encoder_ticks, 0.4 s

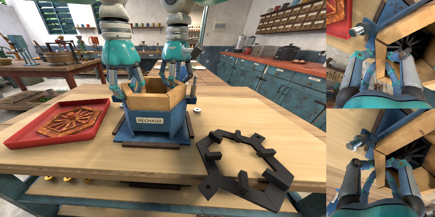R joints 92 14 -81 57 95 -84 -17, 521 6 148, 0 0 -100, 23 97 0, 25, tips 0 -20 121, 18 0 121, 0 19 121, -20 0 121. L joints 78 44 -71 104 -94 89 63, 433 134 148, 0 0 -100, 98 -20 0, 25, tips 0 19 121, 19 0 121, 0 -19 121, -19 0 121. Torso joints 505. Base. Head 6 32. Camera 166 9 271, 85 8 -52, 10 -100 0
3098,2206,1127,2692,3128,1096,1859,25,0,-20,121,18,0,121,0,19,121,-20,0,121,2934,2547,1241,3228,983,3062,2767,25,0,19,121,19,0,121,0,-19,121,-19,0,121,505,0,0,2048,2113,2407

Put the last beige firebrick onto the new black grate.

3097,2205,1126,2690,3127,1096,1858,33,0,-25,121,22,0,121,0,24,121,-24,0,121,2933,2546,1240,3229,983,3061,2768,33,0,23,122,23,0,121,0,-24,121,-24,0,122,505,0,0,2048,2113,2407
